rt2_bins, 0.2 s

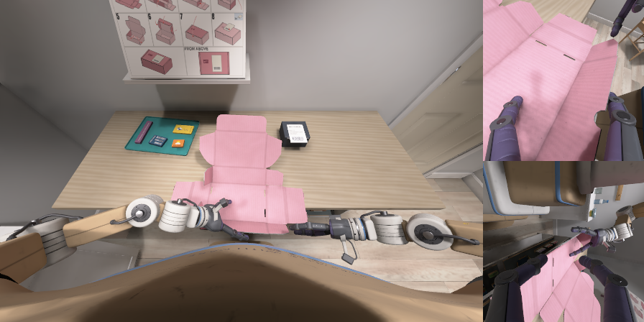R 189 -178 918, 6 90 -43, 2 43 90, 50, tips 0 -34 146, 0 33 147. L 238 18 869, 16 -66 -74, -89 -42 18, 126, tips 0 75 146, 0 -75 146. Base. Head 0 56. Camera 83 -2 1473, 56 0 -83, 0 -100 0

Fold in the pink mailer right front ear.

0 128 128 128 128 128 128 153 128 128 128 128 128 128 132 122 129 126 139 156 0 128 128 128 128 128 128 128 128 128 128 128
